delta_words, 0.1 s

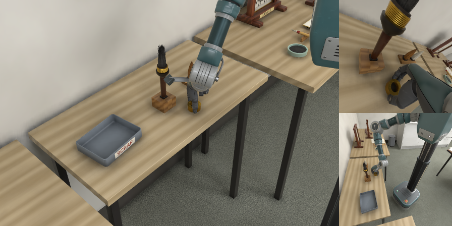R 61 873 1074, 0 100 0, -7 0 100, 41, tips 14 18 125, 24 73 125, 6 75 125, -10 43 56, -22 42 51. Base. Camera 892, -2 65 76, 100 3 0

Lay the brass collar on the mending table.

R right 1 down 1 tipaway 0 open 2t500499500i500502500m500502500r500500500l500500500 B500500500
